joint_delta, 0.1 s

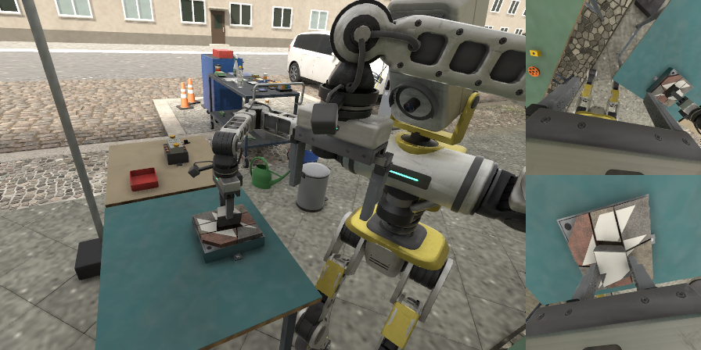R joints 88 94 -87 127 -90 91 55, 303 -383 107, 0 -1 -100, -38 -92 1, 52. L joints 138 2 -106 67 139 -98 61, 403 -27 373, 0 0 -100, 0 -100 0, 110. Torso joints 355. Base. Camera 721 123 582, -66 -58 -48, -68 73 5

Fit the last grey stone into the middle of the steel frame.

R497498498500497496503490 L500500500501500500500500 B500500500
